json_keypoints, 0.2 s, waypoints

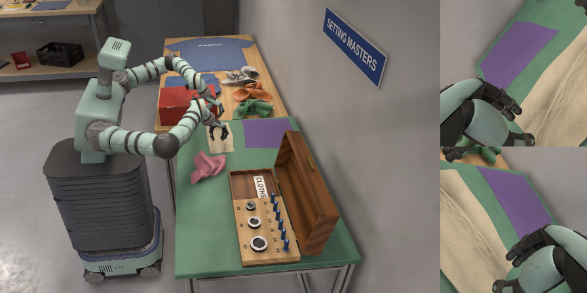R 581 -97 918, -6 -2 -100, 97 25 -6, 29, tips 13 18 104, 17 60 105, 3 60 105. L 583 93 922, -7 1 -100, -99 11 7, 28, tips 13 -18 105, 17 -58 106, 3 -59 105. Base. Camera 482 -1397 1847, 7 80 -60, 100 -10 -2
{"right": {"points": [587.7, -94.4, 1038.0, 557.4, -103.2, 919.7, 604.8, -91.0, 916.8], "thumb": [12.8, 18.0, 104.3], "index": [17.4, 59.7, 105.3], "middle": [3.4, 59.8, 105.2]}, "left": {"points": [590.8, 91.7, 1041.5, 558.9, 95.2, 923.4, 606.4, 90.0, 920.1], "thumb": [12.9, -18.2, 104.7], "index": [17.5, -58.1, 105.5], "middle": [3.5, -59.3, 105.0]}, "base": [0.0, 0.0, 0.000]}

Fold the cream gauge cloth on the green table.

{"right": {"points": [559.3, -97.3, 1013.7, 539.9, -101.7, 893.4, 582.6, -93.1, 894.1], "thumb": [12.8, 23.9, 103.1], "index": [17.4, 56.0, 104.6], "middle": [3.4, 57.8, 104.7]}, "left": {"points": [559.5, 74.7, 1021.5, 537.8, 78.1, 901.3, 583.9, 71.5, 901.8], "thumb": [12.9, -19.5, 104.6], "index": [17.5, -57.9, 105.5], "middle": [3.5, -59.4, 105.1]}, "base": [-0.6, 0.8, 0.001]}
